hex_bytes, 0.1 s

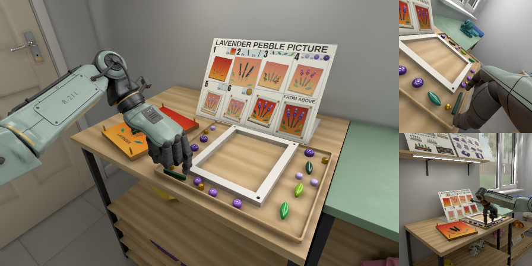R -95 364 458, 1 100 0, 85 -1 -52, 48, tips 20 10 149, 20 102 150, 7 52 90, -14 48 80. Base. Camera 416, -3 52 85, 100 6 0

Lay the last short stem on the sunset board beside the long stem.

80B80F808800800800950800800800800800800800800800800800800800800800
